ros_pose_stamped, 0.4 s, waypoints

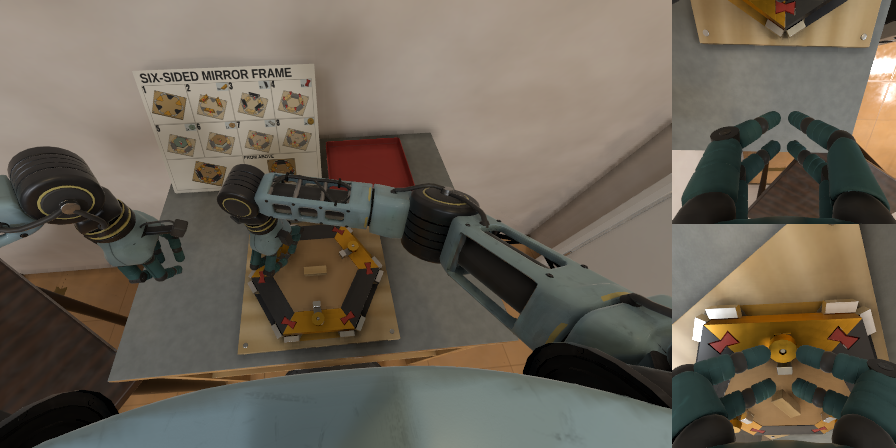R 384 94 38, -8 -13 -99, 85 -53 0, 21, tips 18 -19 108, 19 18 107, -19 15 107, -19 -16 107. L 340 291 140, 0 0 -100, -100 -1 0, 7, tips 19 12 131, 19 -11 131, -19 -12 131, -19 11 131. Base. Head -5 58. Camera 121 -3 587, 53 -5 -85, -9 -100 0
right_pose: {position: {x: 0.3836, y: 0.0935, z: 0.0379}, orientation: {x: 0.873, y: 0.481, z: -0.066, w: 0.035}}
right_gripper: {position: 0.0208}
right_thumb: {thumb_x: 0.0185, thumb_y: -0.0189, thumb_z: 0.1080}
right_index: {index_x: 0.0186, index_y: 0.0181, index_z: 0.1075}
right_middle: {middle_x: -0.0186, middle_y: 0.0151, middle_z: 0.1070}
right_ring: {ring_x: -0.0186, ring_y: -0.0155, ring_z: 0.1070}
left_pose: {position: {x: 0.3404, y: 0.2905, z: 0.1401}, orientation: {x: 0.712, y: -0.703, z: 0.002, w: 0.001}}
left_gripper: {position: 0.0070}
left_thumb: {thumb_x: 0.0186, thumb_y: 0.0119, thumb_z: 0.1313}
left_index: {index_x: 0.0186, index_y: -0.0112, index_z: 0.1308}
left_middle: {middle_x: -0.0186, middle_y: -0.0116, middle_z: 0.1308}
left_ring: {ring_x: -0.0186, ring_y: 0.0112, ring_z: 0.1309}
base: {forward: 0.0000, left: 0.0000, turn_left: 0.000}
head: {pan: -0.088, tilt: 1.012}

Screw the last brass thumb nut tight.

right_pose: {position: {x: 0.3933, y: 0.0903, z: 0.0415}, orientation: {x: 0.741, y: 0.667, z: -0.059, w: 0.052}}
right_gripper: {position: 0.0238}
right_thumb: {thumb_x: 0.0185, thumb_y: -0.0206, thumb_z: 0.1080}
right_index: {index_x: 0.0186, index_y: 0.0188, index_z: 0.1075}
right_middle: {middle_x: -0.0186, middle_y: 0.0173, middle_z: 0.1070}
right_ring: {ring_x: -0.0186, ring_y: -0.0178, ring_z: 0.1070}
left_pose: {position: {x: 0.3405, y: 0.2904, z: 0.1402}, orientation: {x: 0.712, y: -0.702, z: 0.002, w: 0.000}}
left_gripper: {position: 0.0073}
left_index: {index_x: 0.0186, index_y: -0.0116, index_z: 0.1309}
left_middle: {middle_x: -0.0186, middle_y: -0.0119, middle_z: 0.1310}
left_ring: {ring_x: -0.0186, ring_y: 0.0116, ring_z: 0.1311}
base: {forward: 0.0000, left: 0.0001, turn_left: 0.000}
